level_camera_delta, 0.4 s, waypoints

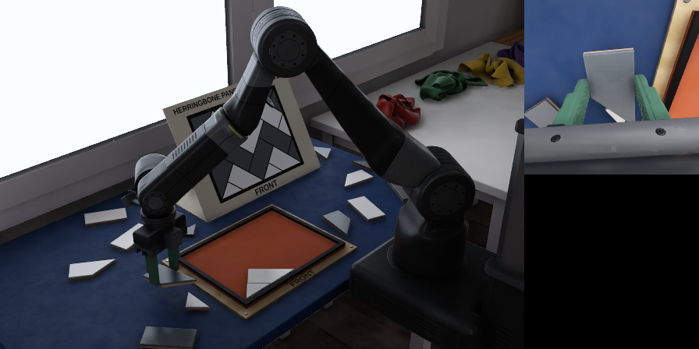R -216 842 1143, 0 100 0, 56 0 83, 50. Base. Camera 903, -1 47 88, 100 1 0

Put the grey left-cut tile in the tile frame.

R584504515500566500494 B500500500
